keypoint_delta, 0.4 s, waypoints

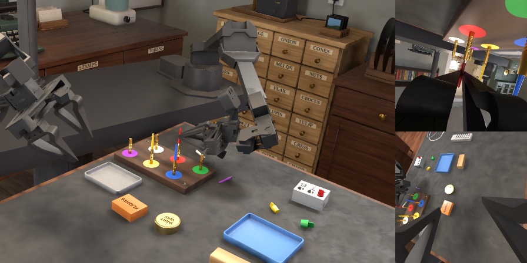R -163 396 747, 64 77 1, -17 15 -97, 66. L 17 511 1064, -93 22 30, -31 -2 -95, 4. Camera 597, 4 42 90, 100 -10 0

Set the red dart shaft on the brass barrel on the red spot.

R500500500500500500500500500 L500499500494498485504499515
